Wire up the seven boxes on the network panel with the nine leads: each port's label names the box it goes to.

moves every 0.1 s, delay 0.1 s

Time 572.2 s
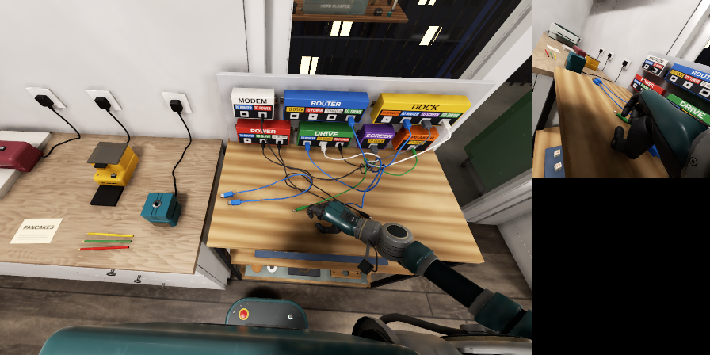C557 R536661314449583524441446560010t518529606i518565607m506543573r490540565l479539559e610598226 E503557

hold
hold
hold
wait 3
Re497504496
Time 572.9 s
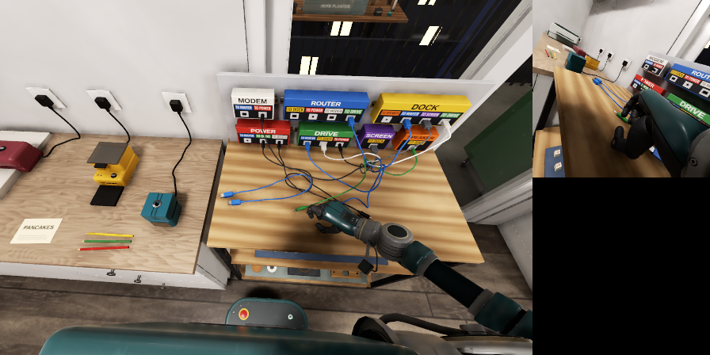C557 R536661314449583524441446560010t518529606i518564608m506543574r490540566l479539559e610598226 E503557

Re493510490
Re489514486
Re486516485
Re483518484
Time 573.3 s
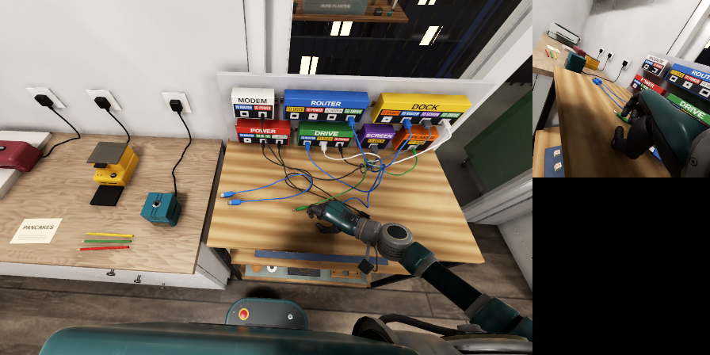C557 R536661314449583524441446560010t518529606i518564608m506543574r490540566l479539559e608601223 E503557

Re479521483
Re476522483
R500496499499500499500e480517486
R500487498
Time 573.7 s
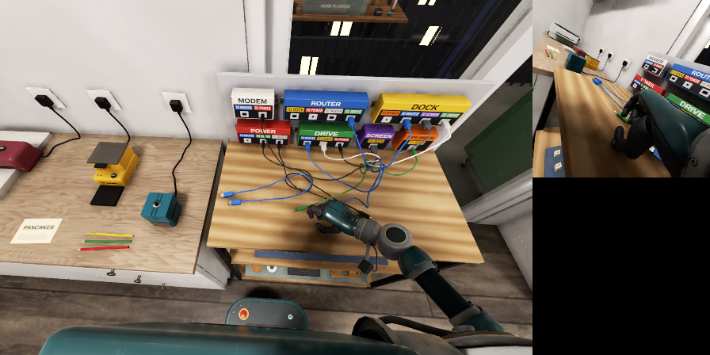C557 R536661314449583524441446560010t518529606i518564608m506543574r490540566l479539559e597612215 E503557

R501480498497501498500
R502477499493505496500
R504476499489508495500
R507475500487510494500
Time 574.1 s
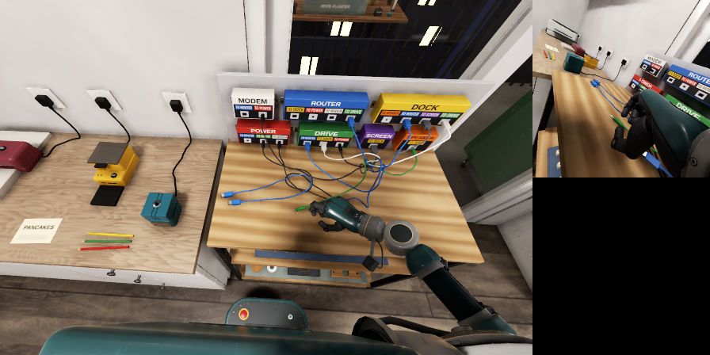C557 R537653313454586520442454567010t518529606i518564608m506543574r490540566l479539559e608600218 E503557

R510476502486510494500e528457520
R513479504486510494500e515473511
R517484505485511494500
R520489506485510495500
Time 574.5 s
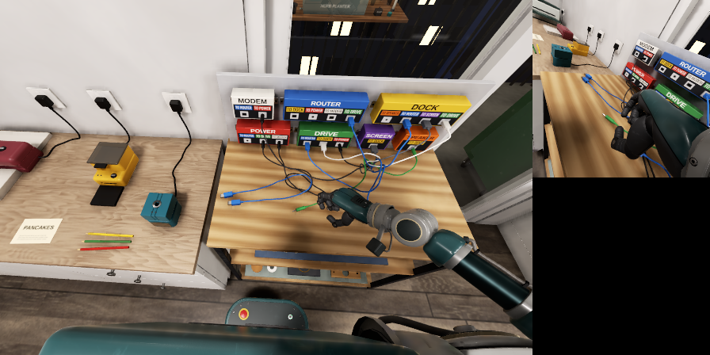C557 R543644314464593508450474583010t518529606i518564608m506543574r490540566l479539559e616586224 E503557

R520493507486509495500
R517496506489508496500
R514498504491506497500
R511499503493504498500
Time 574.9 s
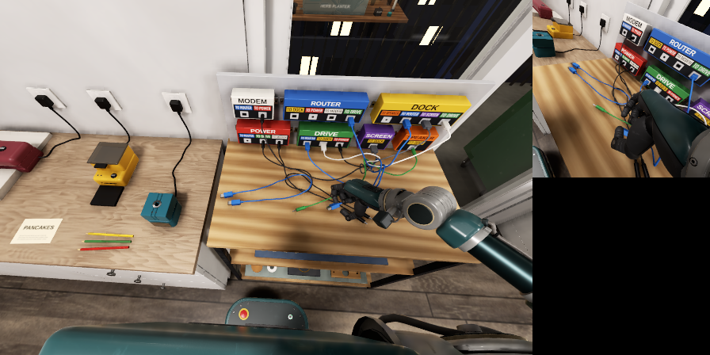C557 R551641316469595495460492591010t518529606i518564608m506543574r490540566l479539559e617584227 E503557

R508500502495503498500
R506501502497502499500
R504501501
hold
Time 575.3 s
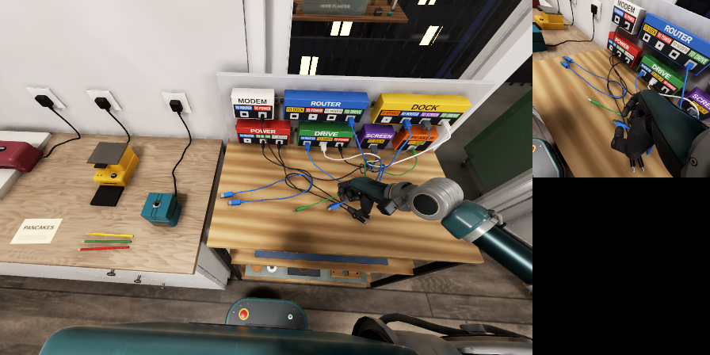C557 R556642317471595488464500593010t518529606i518564608m506543574r490540566l479539559e618583229 E503557

R500499500
hold
hold
hold
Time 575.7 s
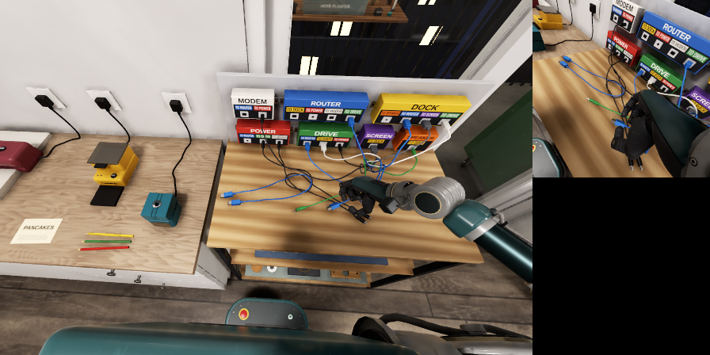C557 R557642317471595489464500593010t518529606i518564608m506543574r490540566l479539559e618583229 E503557

hold
R499500499
B500500501
R501500498 B500501502
R501499498500501499500 B500501502
R501499499 B499501503
R502500499500501500500 B499502503
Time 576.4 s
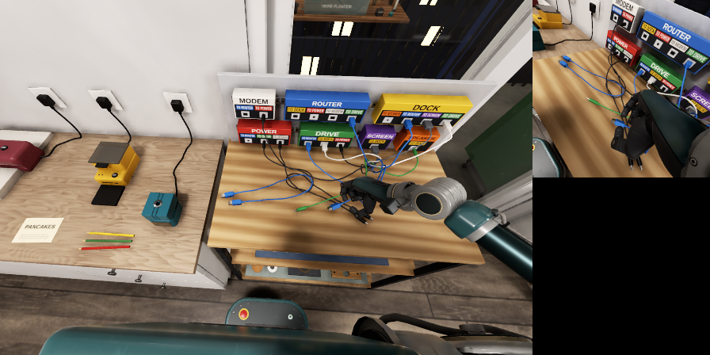C557 R558642317472595489465500594010t518529606i518564608m506543574r490540566l479539559e618582229 E503557

R504500498 B499502504
R504499497 B499502504
R504499498500501500500 B499502505
R505500498 B499502505
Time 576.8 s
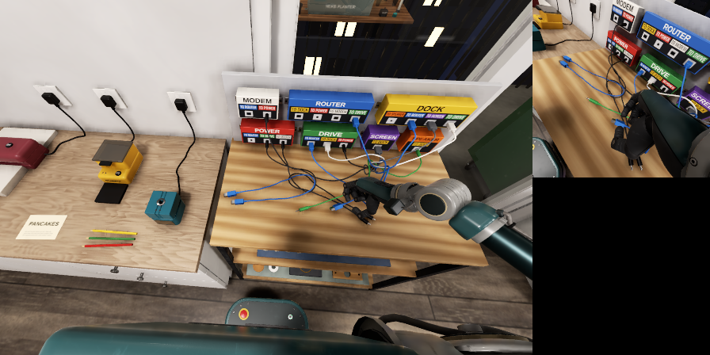C557 R560642316471595489466500594010t518529606i518564608m506543574r490540566l479539559e619579228 E503557

R505500498500501500500 B499503505
R505500498500501500500 B499503506
R505500497500502500500 B499503507
R507499497 B499503507
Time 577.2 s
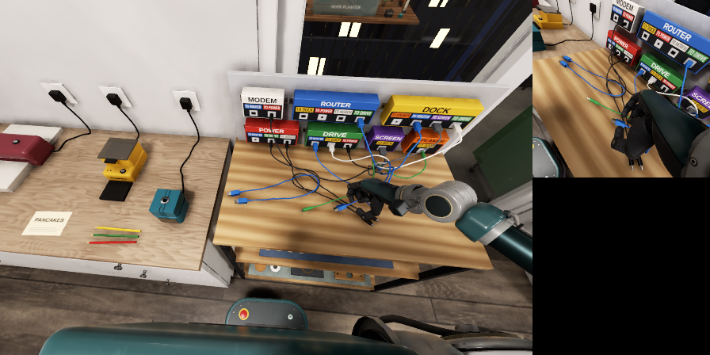C557 R563642316471595490468500595010t518529606i518564608m506543574r490540566l479539559e620575227 E503557

R507499497500501500500 B499503507
R507499497500502499500 B499503508
R507500497 B499504508
R508500497500501500500 B498504508
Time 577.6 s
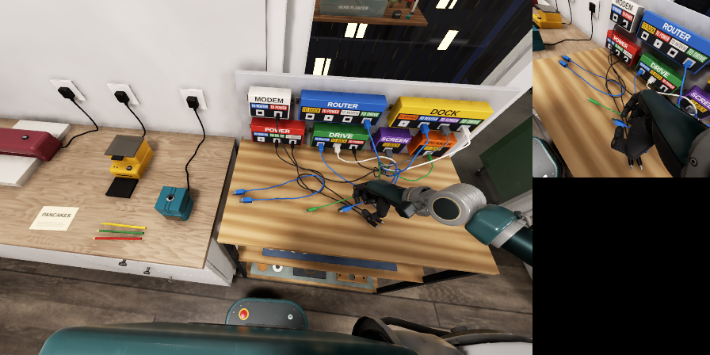C557 R566642315471595490470501595010t518529606i518564608m506543574r490540566l479539559e622569227 E503557

R508500496500502500500e503483499 B498504508
R508499496500502500500e502487497 B498504509
R508500496500502500500e500497493 B499504509
R508500497 B499504510
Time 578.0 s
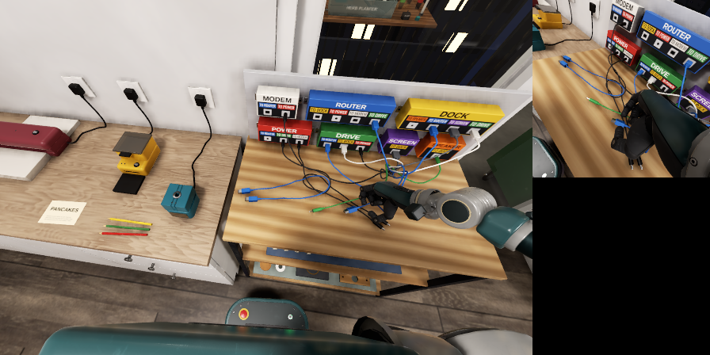C557 R570641314470595491472501596010t518529606i518564608m506543574r490540566l479539559e623563226 E503557

R509500496500502500500 B498504510
R509499496 B498504509
R509499495500502500500 B498504509
R509499496500502499500 B498505509
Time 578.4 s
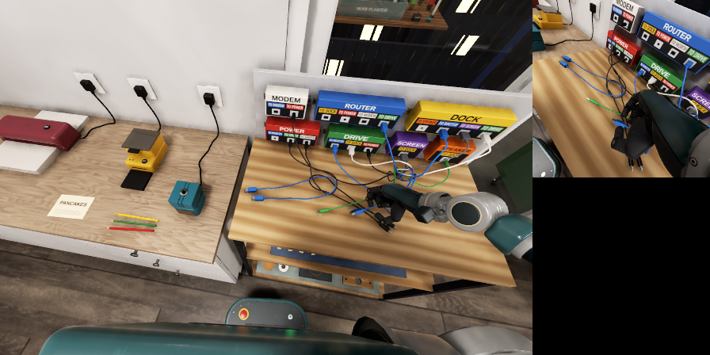C557 R574641312470595492475500597010t518529606i518564608m506543574r490540566l479539559e621568220 E503557

R509500495500502499500 B498505510
R509500495500502500500 B499504510
R509500495500502500500 B499504510
R509500496 B498504509
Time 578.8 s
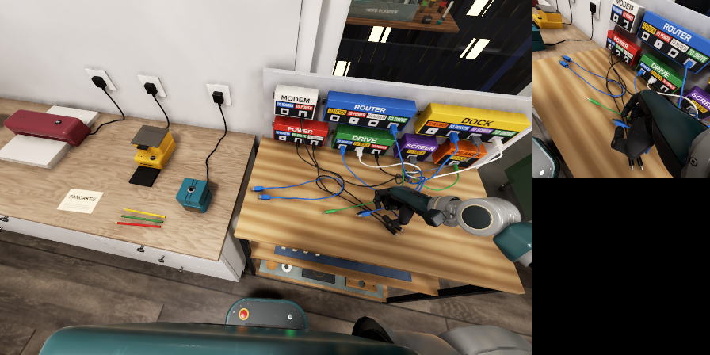C557 R579642310470595493478500598010t518529606i518564608m506543574r490540566l479539559e619572214 E503557

R508500496500502500500 B498504509
R508499496 B498504509
R509499495500502500500 B499504509
R509499496 B499504509
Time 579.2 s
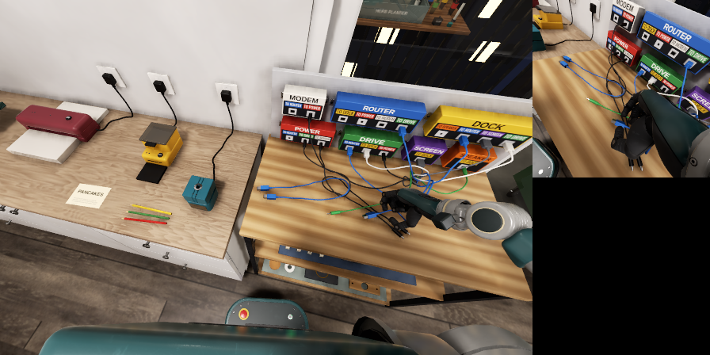C557 R584641309469595494481500598010t518529606i518564608m506543574r490540566l479539559e617575210 E503557

R508500496500501500500 B499504509
R507500496500502500500 B498504509
R506500495 B498504508
R507499496500501499500 B498504508
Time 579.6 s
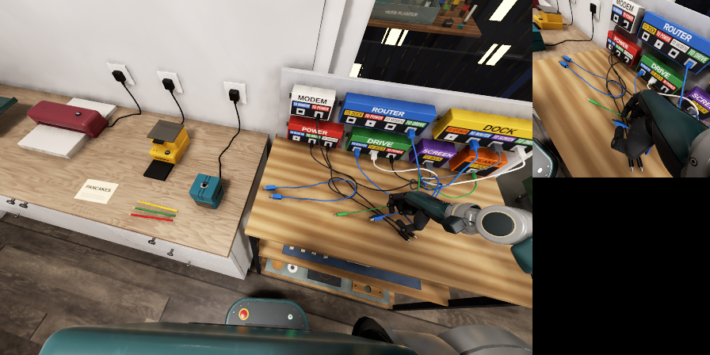C557 R587642307469595494483500599010t518529606i518564608m506543574r490540566l479539559e615577207 E503557

R507499496500502499500 B499503507
R506500496 B499503507
R505500496500501500500 B499503507
R505500497500501500500 B499503506
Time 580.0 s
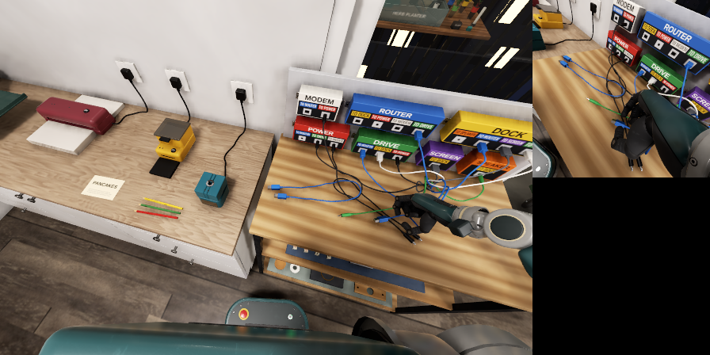C557 R590642305470595495485500599010t518529606i518564608m506543574r490540566l479539559e614578204 E503557

R505499497500501500500 B499503506
R505499497500501500500 B499502505
R503499497500501500500 B499502505
R503500498 B499502504
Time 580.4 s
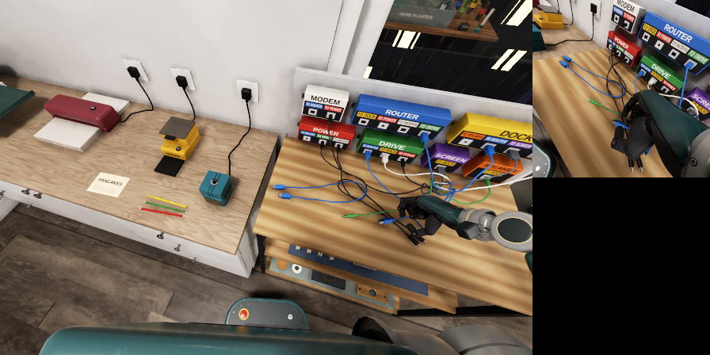C557 R593641304469595496487500599010t518529606i518564608m506543574r490540566l479539559e613578202 E503557

R503500498500501500500 B499502504
R502499498 B500501503
R501499498 B500501503
R501500499e501497500
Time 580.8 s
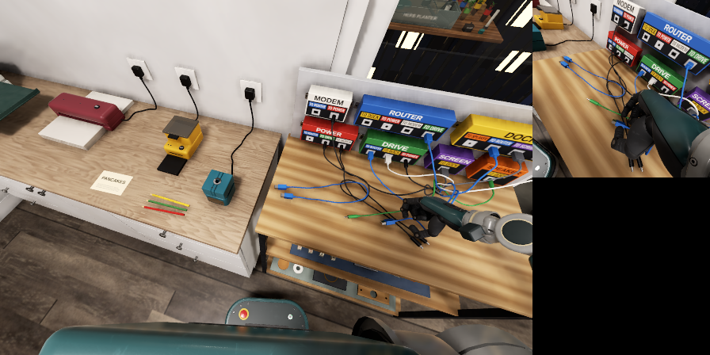C557 R594641303469595496487500599010t518529606i518564608m506543574r490540566l479539559e613579201 E503557

R501500499 B499501502
hold
hold
hold
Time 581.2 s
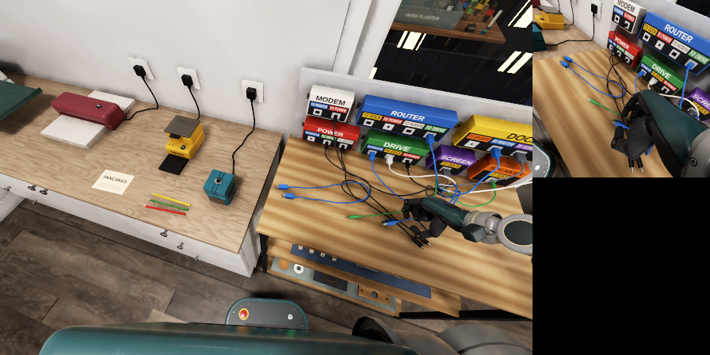C557 R595642303469595496487500599010t518529606i518564608m506543574r490540566l479539559e613578202 E503557

hold
E491499
E467496
E434492
E401488
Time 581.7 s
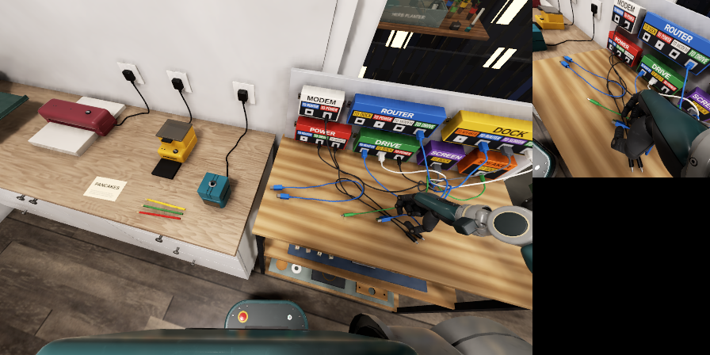C556 R586642314470595492476500597010t518529606i518564608m506543574r490540566l479539559e616578215 E496557

E379486
E372485
E381486
E405489
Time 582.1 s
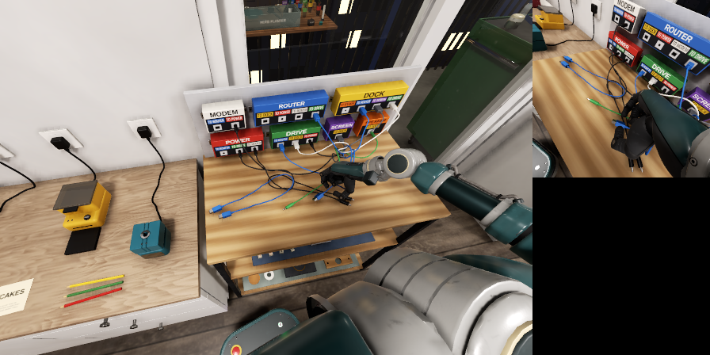C552 R535643346478595478431500572010t518529606i518564608m506543574r490540566l479539559e610579275 E466553

E440493
hold
hold
hold
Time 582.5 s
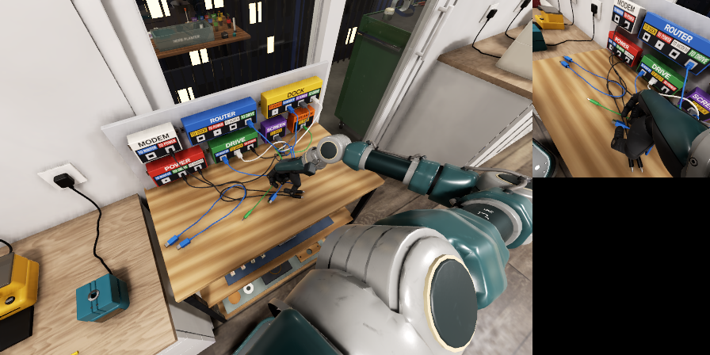C551 R511643351483595474417500556010t518529606i518564608m506543574r490540566l479539559e599580297 E454552

hold
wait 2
R498505505498500499500e495506506
R496511512495501499500e489511513
R494518519491501499500e483505526
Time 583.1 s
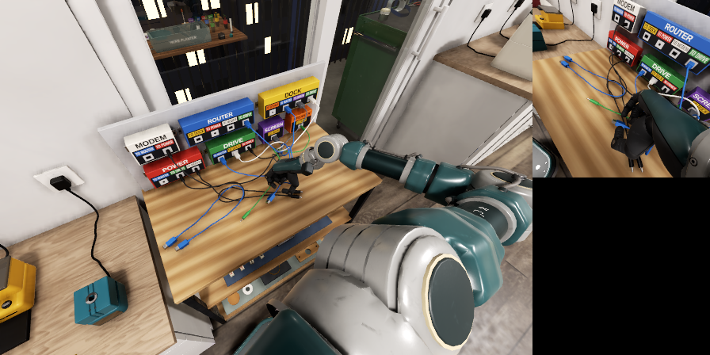C551 R510645353484595472417502556010t518529606i518564608m506543574r490540566l479539559e596582300 E454552

R494523521488501498500e478499535
R495523520489501497500
R496521515491501497500
R498518509494500498500
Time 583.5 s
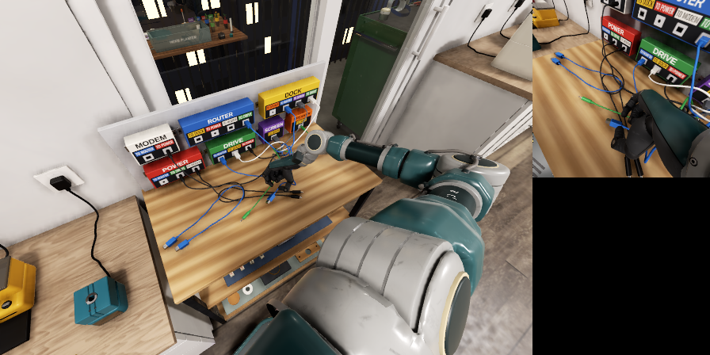C551 R508654360486589457418514556010t518529606i518564608m506543574r490540566l479539559e588582313 E454552

R499514504496500499500
R499510500498500500500
R499506499
R500503499
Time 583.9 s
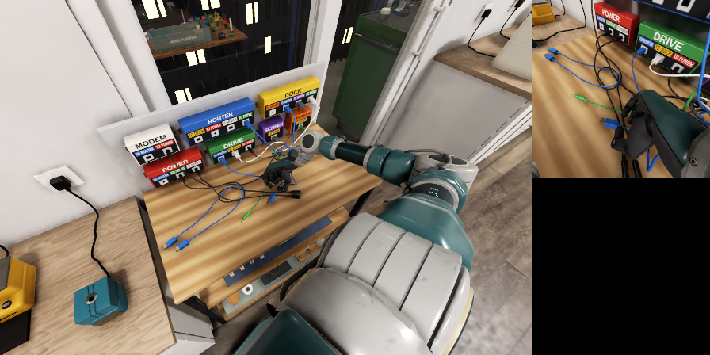C551 R508660363487587452419518555010t518529606i518564608m506543574r490540566l479539559e584587314 E454552

hold
hold
hold
hold
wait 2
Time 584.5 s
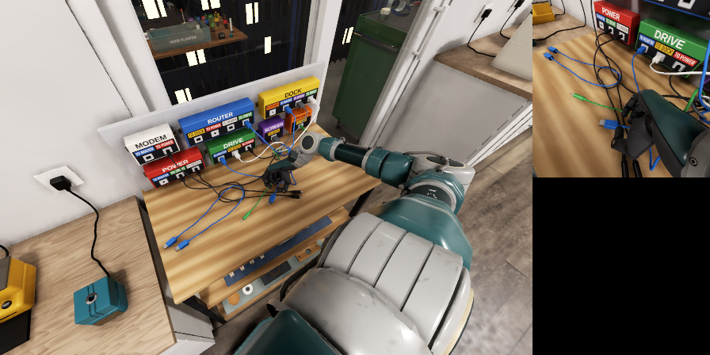C551 R508661363487587452419518555010t518529606i518564608m506543574r490540566l479539559e584587314 E454552

R500501498501499500500
R500502499502498501500
R500503499502498502500
R500503499502498502500
R500504499502498502500
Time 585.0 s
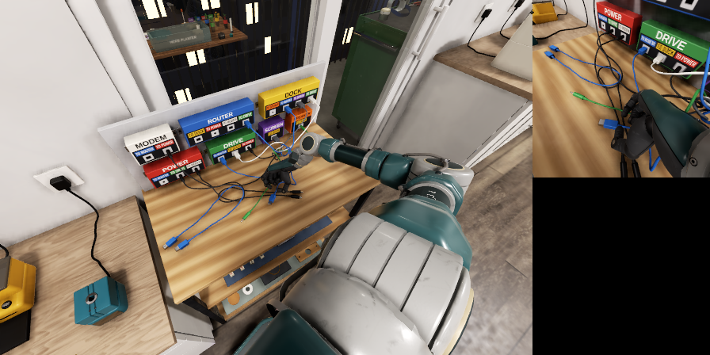C551 R508662363486588454417515553010t518529606i518564608m506543574r490540566l479539559e584589313 E454552

R500503499503497502500
R500503499503497501500
R500503498502497501500
R499503498502497502500
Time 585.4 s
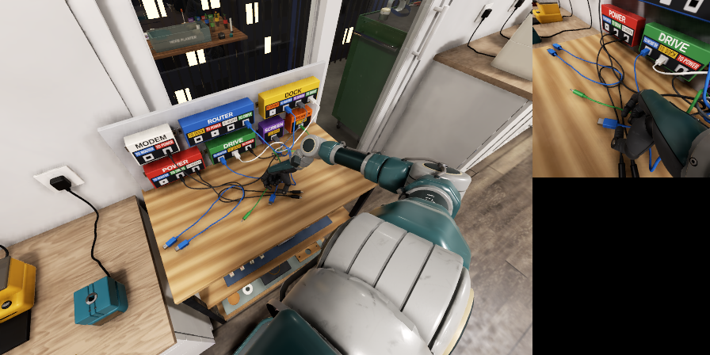C551 R508664363486589457414511550010t518529606i518564608m506543574r490540566l479539559e583591312 E454552

R500503499503497502500
R500503499503498502500
R500503498502498502500
R500504498502498501500e498503500
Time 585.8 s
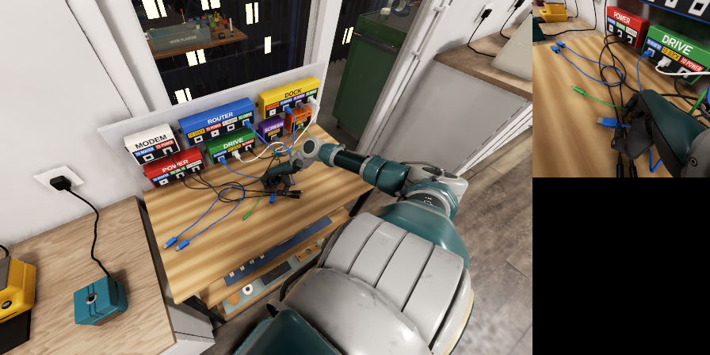C551 R508665363485590459412507547010t518529606i518564608m506543574r490540566l479539559e583594311 E454552

R500504499501498501500e497503501
R500505499
R499505499
hold
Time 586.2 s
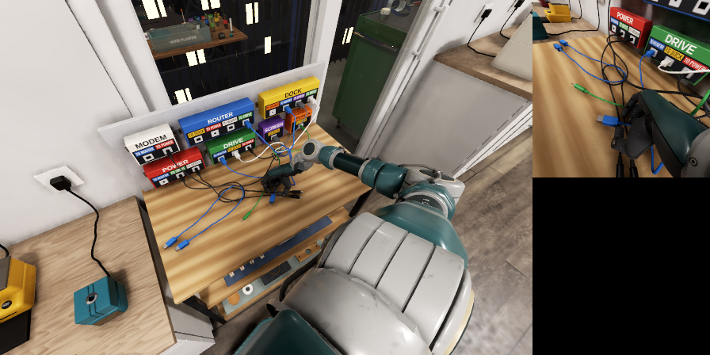C551 R508667363485590460411505545010t518529606i518564608m506543574r490540566l479539559e582594311 E454552

hold
hold
hold
R500500499501499500500
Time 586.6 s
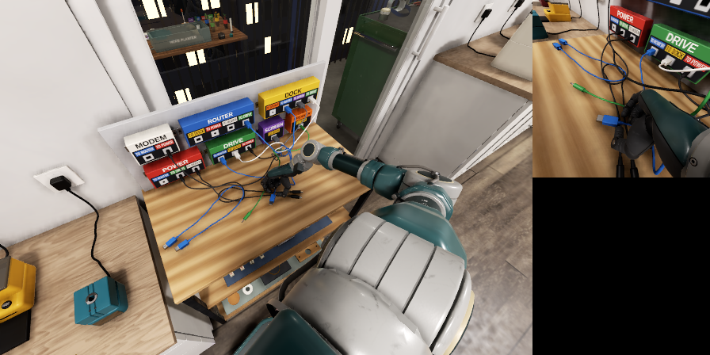C551 R508668363485590460411505545010t518529606i518564608m506543574r490540566l479539559e582595311 E454552

R500500499501497501500
R499501498501495502500
R498501499501494503500
R499501499501495502500
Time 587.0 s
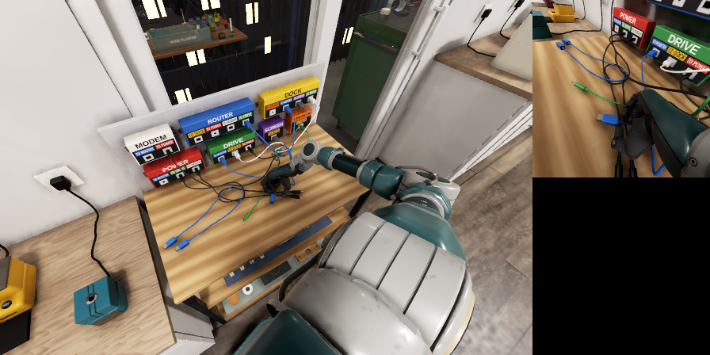C551 R507669363485591461409503541010t518529606i518564608m506543574r490540566l479539559e580597311 E454552

hold
hold
hold
R500500499t500501500
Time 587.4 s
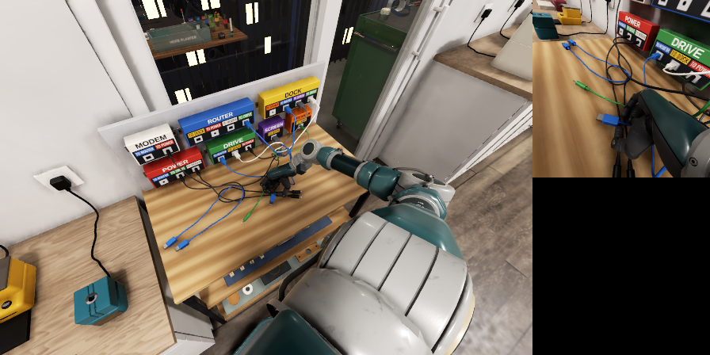C551 R507669364485591461407501538010t518529606i518564607m506543574r490540566l479539559e580598311 E454552

R500500500t500505500i500496500
hold
Ri501495500
Rt500502500i501495500
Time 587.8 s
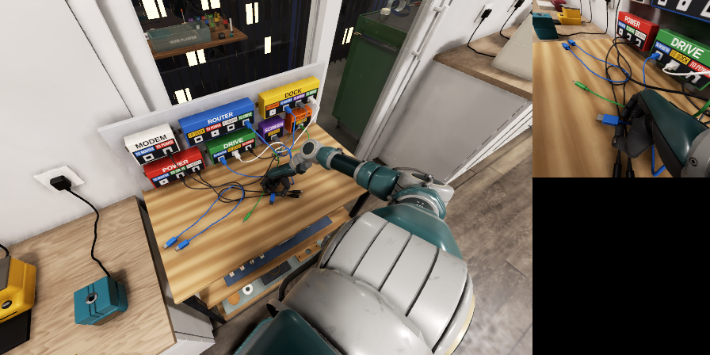C551 R507669364485591461407501538004t518533606i518562608m506543574r490540566l479539559e579598312 E454552

Ri501495500
Rt500502500i500495500
Rt500502500i500495500
Rt500499500i500499500
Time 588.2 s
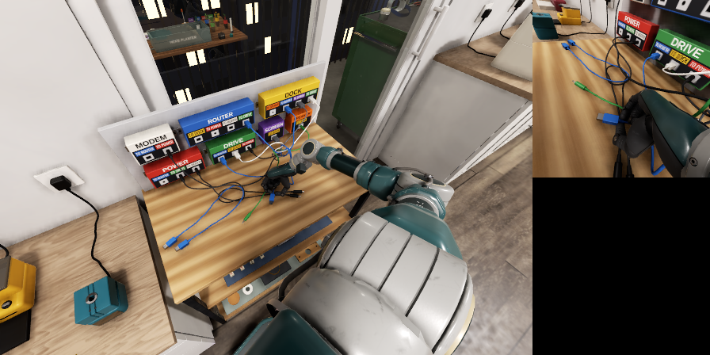C551 R507669364485591461407501538000t518535607i518557608m506543574r490540566l479539559e579598312 E454552

Rt500505496i501493496m500500499r500500499l500500499
Rt501512493i502488492m500500497r500500497l500500497
Rt502515492i503485491
Rm500500497r500500497l501500497
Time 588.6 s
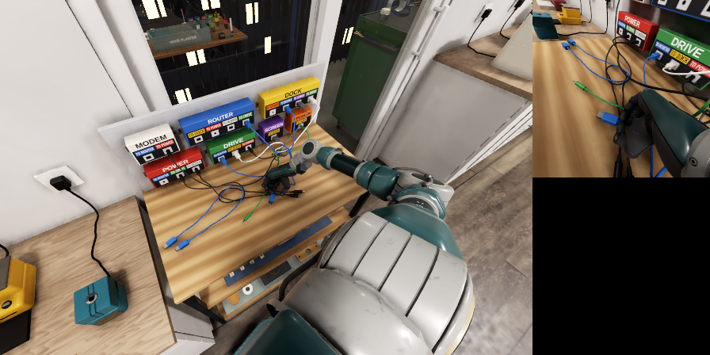C551 R508669364485591461407502538000t518537605i523554608m507543572r490540564l479540557e579598312 E454552

Rt502513493m500500497r500500497
Rt502510496i502488492m500500497r500500497l501501498
Rt502509496i502489493m500500497r500500497l500501498
Rt501507498i501491496m500500497r500500497l500500498
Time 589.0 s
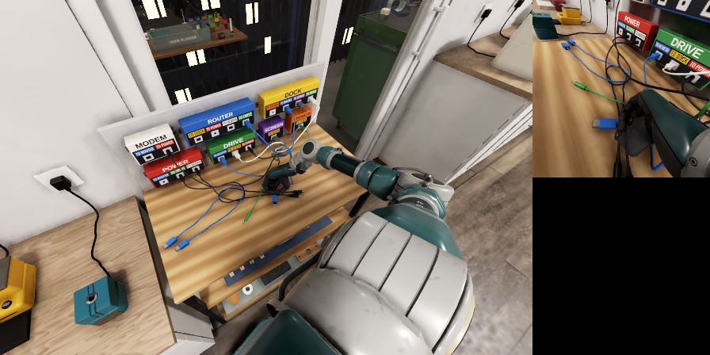C551 R507669364485591461407502538000t518542603i519551606m507544569r490540561l479540555e579598312 E454552

Rt501504499i501494497m500500497r500501498l500501498
Rt500501501i500496499m500501499l500501499
Ri499497499m500500501r500501501l500500501
Rm500500503r500501503l500499503
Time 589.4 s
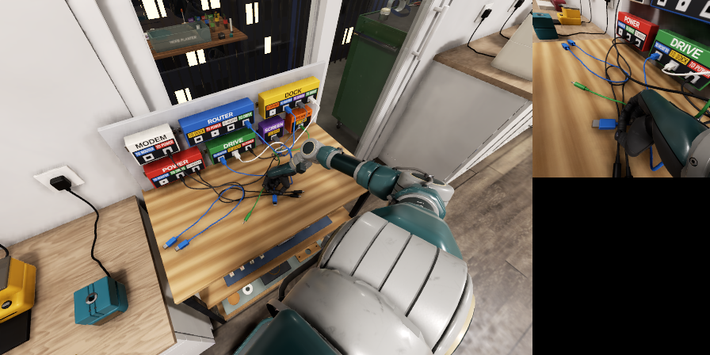C551 R507668364485591461407502538000t517541604i519551607m507544566r490541558l479541553e579598312 E454552

Rm500500503
hold
Rt501502500
R500499499t501503500i501495497
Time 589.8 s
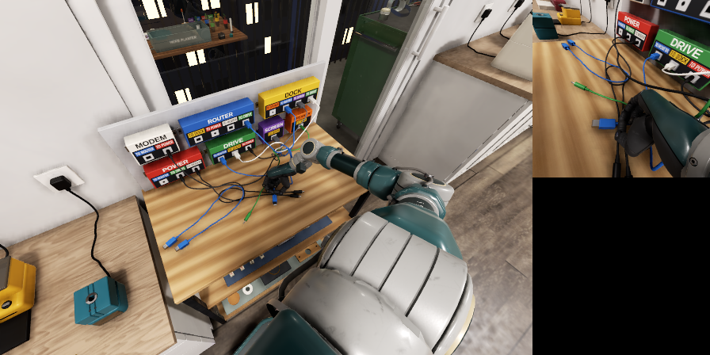C551 R507668364485591461407502538000t517541604i519552608m507544569r490542561l478540555e579598312 E454552

hold
Rt501504499i501494496
Rt501505498i502493496m500500499r500500499l501500499
hold
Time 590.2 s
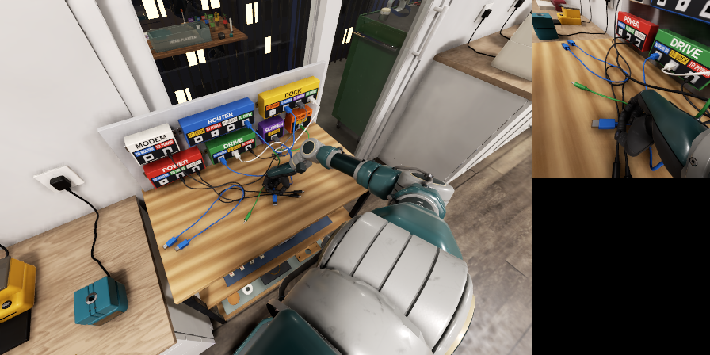C551 R508668364486591461407502538000t518541604i519551608m507544569r490542561l478540555e579597312 E454552

Rt501502499i500496497m500500501r499500500l501500500
Rt500497500i495504499m500500504r500499503l500500502
Rt500492501i495510500m499500506r500499505l500500503
Rt500492502i498509500r500499505l500500503
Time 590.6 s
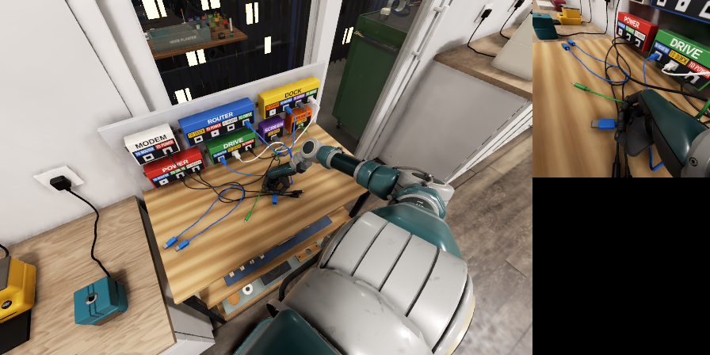C551 R508668364486591461407502538000t518541604i521552607m507544570r490541561l479540555e579597312 E454552

Rt500493502i499506501m500500502r500500502
Rt499495502r500500501
Rt500496502l500499501
Rt500499501
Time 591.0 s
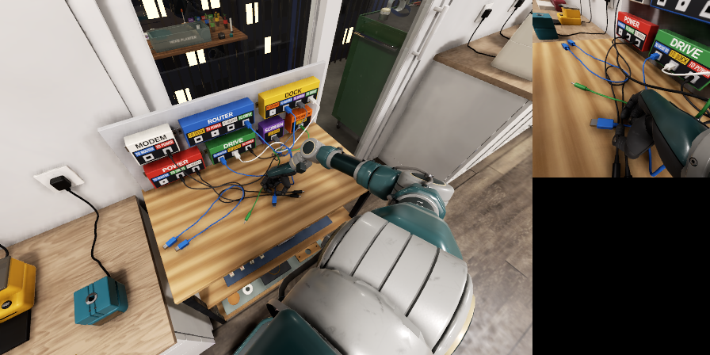C551 R508668364486591461407502538005t518532606i518561608m506544574r490540566l479540558e579597312 E454552

Rt500501500
hold
hold
hold
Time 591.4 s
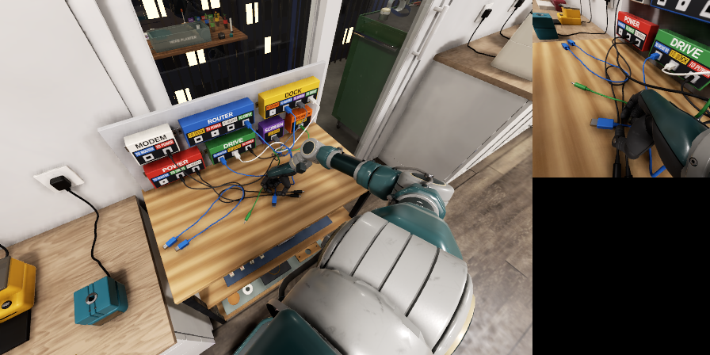C551 R508668364486591461407502538006t517532607i518561608m506544574r490540566l479539559e579597312 E454552

Rt500501500i500499500
R500500497501497500500t500501499
R501500495502493500500t501506498i501495498m500500499r500500499l500500499
R501500495502491501500t500503500i500498500m500500501r499500500l500500501
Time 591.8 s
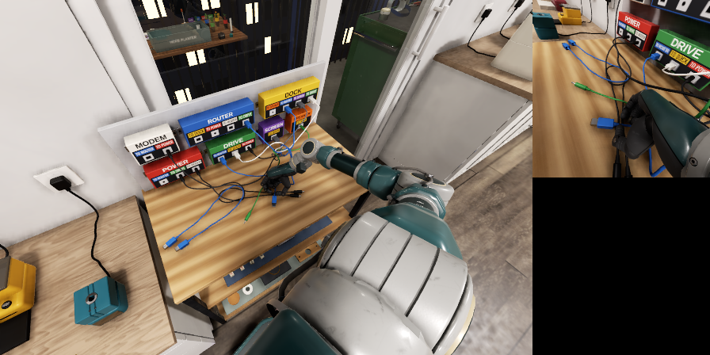C551 R508669364487591461406501535004t517533606i518560608m506544574r490540566l479539559e579598312 E454552

R501499496503491501500t500504498i500496498m500500499r500500499l501500500
R500498496502493500500t500497501i500501501m499500500r500501500
R500498495502496500500t500499500i500499500r500500501
R500499494501498500500t501504498i501495498m500500499r500500498l500500499
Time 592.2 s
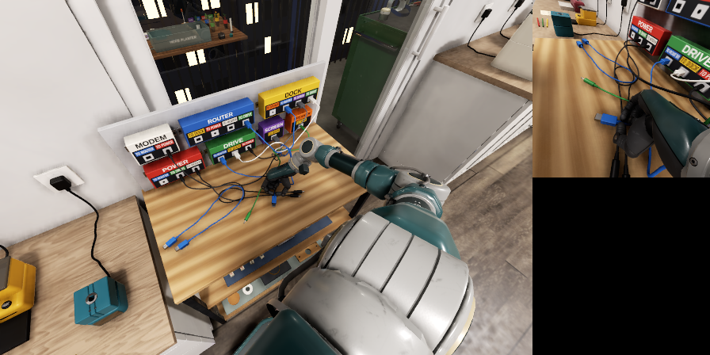C551 R508668362491592463403500524000t518535605i519557607m506544573r490541566l479539559e578598312 E454552

R500499493501498500500t500500501i500501501m500500501r500499500l500500501
R499499494501498499500t499500501l500500501
R499499495502498499500t499498502r500500501
R499500495
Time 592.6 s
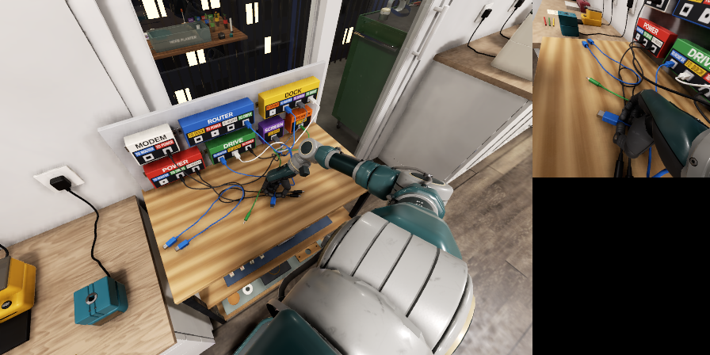C551 R508668360492593464402500521000t517536606i519558608m506544574r490540566l479539560e579597312 E454552

R500500494501499500500
R500500496
R500501499501499500500
R500502500
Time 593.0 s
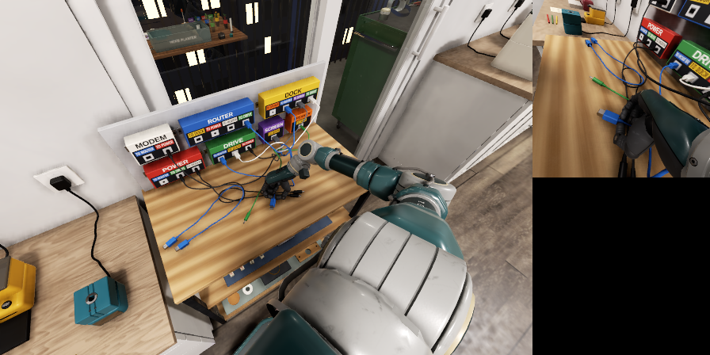C551 R508669359493593465402500520001t517535607i519558608m506544574r490540566l479539560e580597312 E454552

R500502499
R500501499
R500502499
R500499499
